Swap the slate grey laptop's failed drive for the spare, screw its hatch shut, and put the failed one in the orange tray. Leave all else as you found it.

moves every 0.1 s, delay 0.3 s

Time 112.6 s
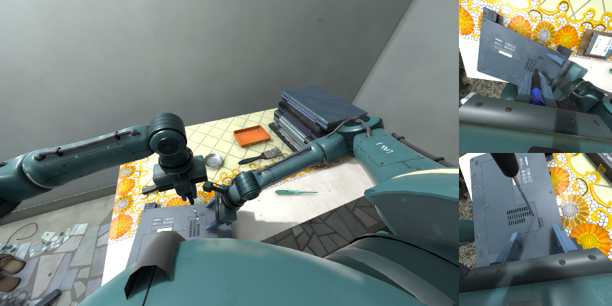C545 R477634304442581493489500599066e576558323 L469598304500600500592500539016e399552278 E480545

L500502501500465500500
L500500500500495500500
L499500499500527500500e497493500
L499500499500549500500
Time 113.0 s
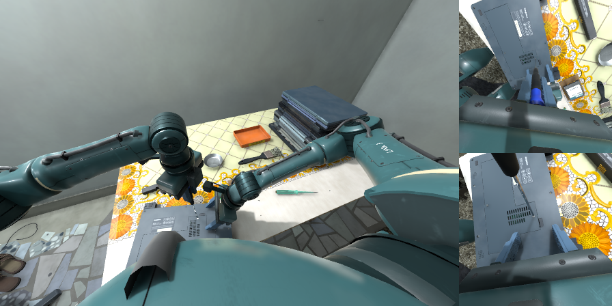C545 R477634304442581493489500599066e576558323 L469597305500600500530500596016e400556278 E480545

L498500499500559500500
L498500499499562500500
L498500499499562500500
L499500500500562500500
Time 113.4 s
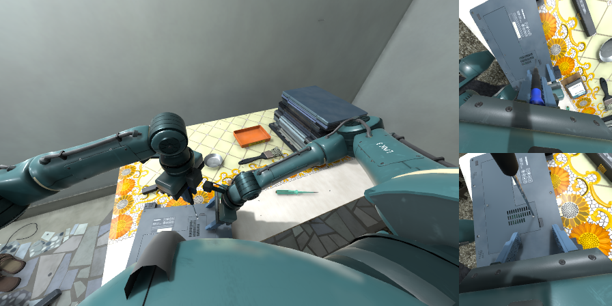C545 R477634304442581493489501599066e576558323 L469597304500600500553500585016e400554278 E480545

L499500500500561500500e497491500
L498500500500561500500
L498500501500561500500
L498500501500562500500
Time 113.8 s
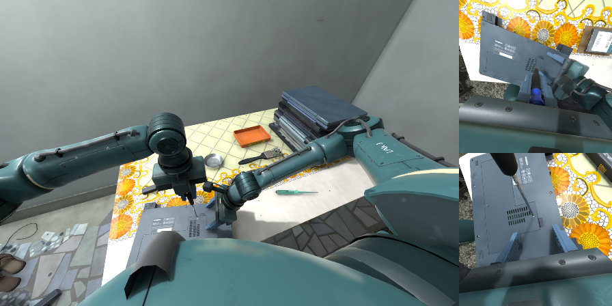C545 R477634304442581493489501599066e576558323 L469597304500600500599500512016e399552277 E480545

L498500502500562500500
L499500502500561500500
L500500502500562500500e499492501
L500500502500562500500
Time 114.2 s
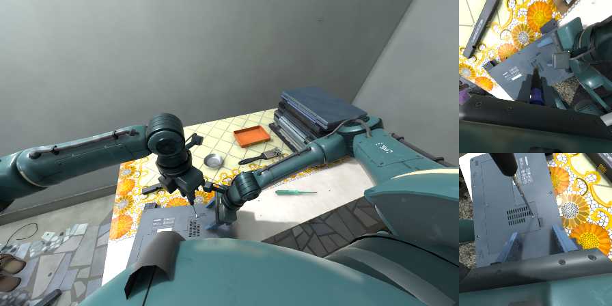C545 R477635304442581493489501599066e576558323 L468598304500600500573500431016e398549277 E480545

L500500502500562500500
L500500502500561500500
L501500501500562500500
L501500501500561500500
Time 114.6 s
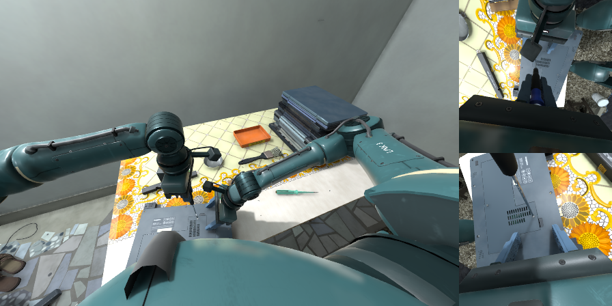C545 R477634304442581493489501599066e576558323 L468597305500600500482500402016e398546278 E480545

L501500501500562500500e501495501
L502500501500561500500
L502500501500562500500
L502500500500562500500
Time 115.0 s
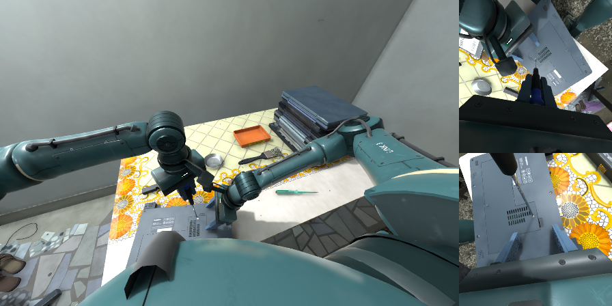C545 R477634304442581493489501599066e576558323 L468597305500600500413500451016e398545278 E480545

L501500500500562500500e501495501
L501500499500557500500
L501502500500537499500
L501504500500515499500
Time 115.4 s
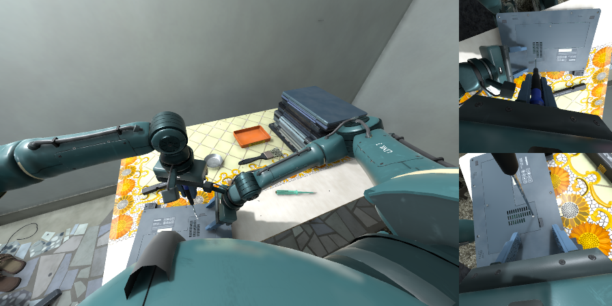C545 R477635304442581493489501599066e576559323 L469598305500600500407500537016e399544279 E480545

hold
L500504500500500500500
hold
hold
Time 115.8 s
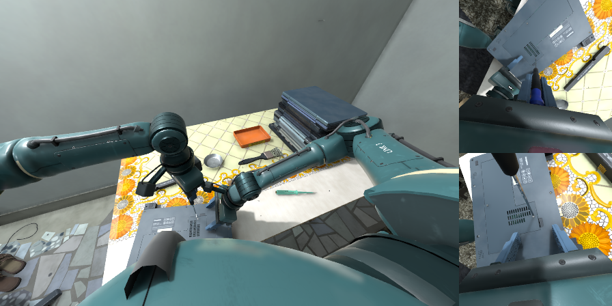C545 R477635304442581493489500599066e576559323 L469598305500600500432500573016e399543279 E480545

L499504501500475500500
L499503501500450500500
L498503501500437500500e498502499
L498503500500437500500
L498503500500436500500
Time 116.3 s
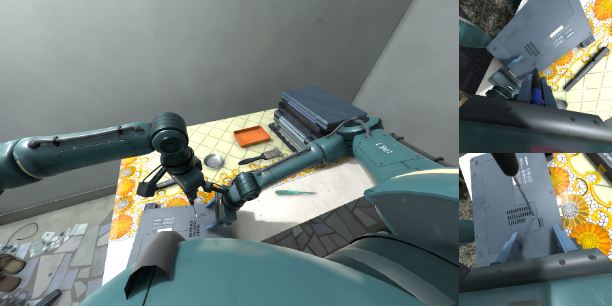C545 R477635304442581493489501599066e576559323 L469598306500600500424500565016e399543279 E480545

L498503499500437500500
L498503499500436500500
L498504499500437500500
L498504499500436500500
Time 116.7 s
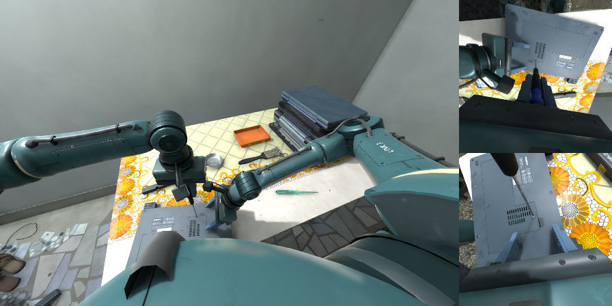C545 R477634304442581493489501599066e576558323 L468597306500600500402500482016e398544279 E480545

L499503498500437500500
L499503498500437500500e500504499
L500503498500436500500
L500504498500436499500
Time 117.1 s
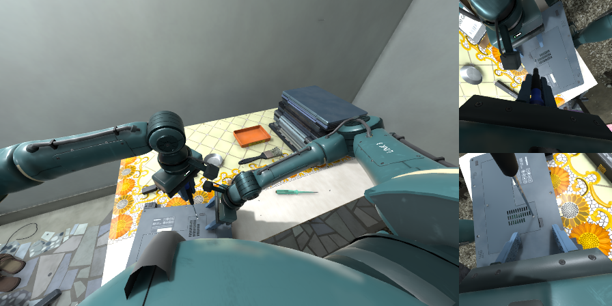C545 R477634304442581493489500599066e576558323 L468597305500600500462500407016e398547278 E480545

L500504498500436499500
L501503499500437500500
L501503500500437500500
L501504500500437500500e502506500
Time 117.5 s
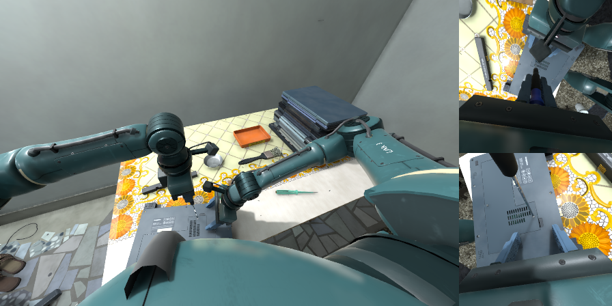C545 R477634304442581493489500599066e576558323 L468598304500600500539500408016e398548278 E480545

L501504500500437499500e501506499
L501504500500437500500e503507500
L501504501500436500500e503508500
L501504501500436500500
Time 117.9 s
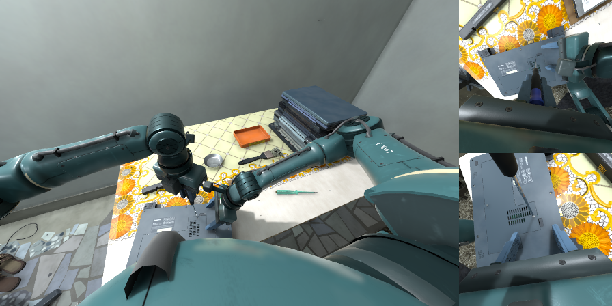C545 R477634304442581493489501599066e576558323 L468598304500600500596500473016e399551278 E480545

L501504501500437500500
L501504502500436500500
L500503502500441500500
L499502501500466500500
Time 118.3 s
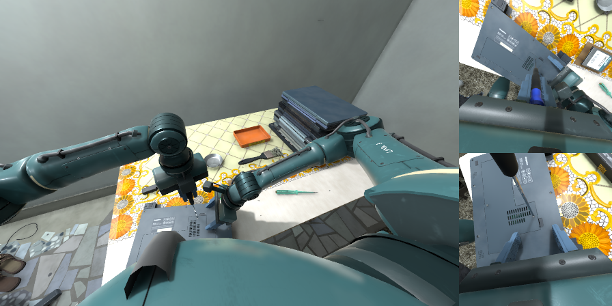C545 R477634304442581493489501599066e576558323 L469598304500600500582500558016e399553278 E480545

L499500500500495500500
L499499499500526500500e494483501
L499499499500548500500
L499500499500559500500e496484501
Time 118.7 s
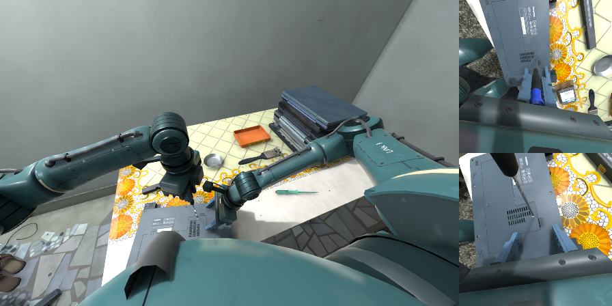C545 R477634304442581493489501599066e576558323 L469597305500600500521500598016e401557277 E480545

L499501499499561500500
L498499499500561500500
L498500499500562500500
L498500500500562500500
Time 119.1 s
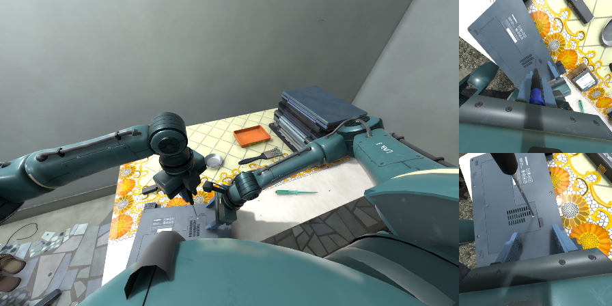C545 R477634304442581493489501599066e576558323 L469598304500600500577500563016e399550278 E480545

L498500501499561500500
L498500501500561500500e498492500
L499500501500561500500
L499500501500562500500
